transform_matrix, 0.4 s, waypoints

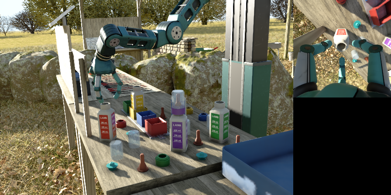R 601 63 981, -1 0 -100, -40 91 0, 62, tips 0 -39 153, 34 20 153, -34 19 153. Base. Camera 812 1099 1250, -33 -91 -26, -93 36 -5
matrix: -0.915 -0.404 -0.009 0.601 -0.404 0.915 -0.001 0.063 0.009 0.003 -1.000 0.981; gripper: 0.062; thumb: 0.000 -0.039 0.153; index: 0.034 0.020 0.153; middle: -0.034 0.019 0.153
base: 0.000 0.000 0.000

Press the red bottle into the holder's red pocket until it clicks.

matrix: -0.919 -0.394 -0.002 0.604 -0.394 0.919 0.000 0.065 0.002 0.001 -1.000 0.976; gripper: 0.061; thumb: 0.000 -0.038 0.153; index: 0.034 0.020 0.152; middle: -0.032 0.019 0.153
